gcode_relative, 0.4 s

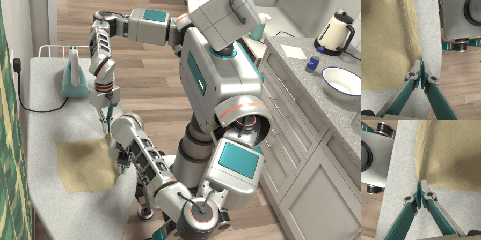R 439 4 927, -10 19 -98, 90 44 0, 2. L 409 205 926, -7 -20 -98, -95 32 0, 2. Camera 627 1007 1952, -32 -67 -67, -95 26 19

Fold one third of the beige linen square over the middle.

T1 G91 G1 X0.9 Y0.5 Z1.0 A0.0 B0.0 C-0.2 S3.7
T2 G91 G1 X0.9 Y-0.1 Z0.8 A0.0 B-0.1 C0.2 S1.3
